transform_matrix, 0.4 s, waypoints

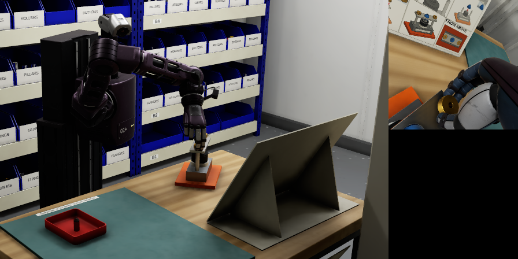R 488 -230 124, 0 1 -100, 56 -83 -1, 18, tips 13 22 104, 20 53 105, 5 54 105, -8 33 49, -18 33 44. Base. Camera 1176 -1876 759, -37 87 -31, 91 40 4
matrix: 0.829 0.559 -0.002 0.488 0.559 -0.829 0.007 -0.230 0.002 -0.007 -1.000 0.124; gripper: 0.018; thumb: 0.013 0.022 0.104; index: 0.020 0.053 0.105; middle: 0.005 0.054 0.105; ring: -0.008 0.033 0.049; little: -0.018 0.033 0.044
base: 0.000 0.000 0.000

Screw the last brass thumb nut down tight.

matrix: 0.906 0.423 0.003 0.487 0.423 -0.906 0.001 -0.230 0.003 0.001 -1.000 0.125; gripper: 0.003; thumb: 0.014 0.036 0.100; index: 0.019 0.046 0.103; middle: 0.005 0.045 0.102; ring: -0.008 0.034 0.049; little: -0.018 0.034 0.043
